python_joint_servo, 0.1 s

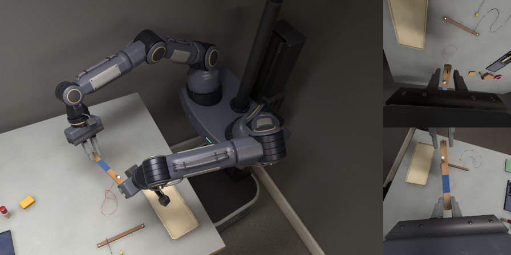R joints -21 61 -22 38 30 83 82, 642 4 198, -2 51 -86, 97 22 10, 17. L joints 20 41 37 70 -22 65 -66, 606 165 202, 19 -42 -89, 97 22 11, 32. Torso joints 523. Camera 836 654 1240, -41 -44 -80, -82 56 11
right.servo_j([-0.362, 1.065, -0.386, 0.667, 0.523, 1.450, 1.424])
right.gripper.move(0.017)
left.servo_j([0.344, 0.712, 0.652, 1.214, -0.386, 1.137, -1.144])
left.gripper.move(0.032)
torso.move(0.523)

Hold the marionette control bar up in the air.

right.servo_j([-0.362, 1.064, -0.386, 0.668, 0.524, 1.450, 1.424])
right.gripper.move(0.000)
left.servo_j([0.320, 0.688, 0.636, 1.197, -0.394, 1.173, -1.107])
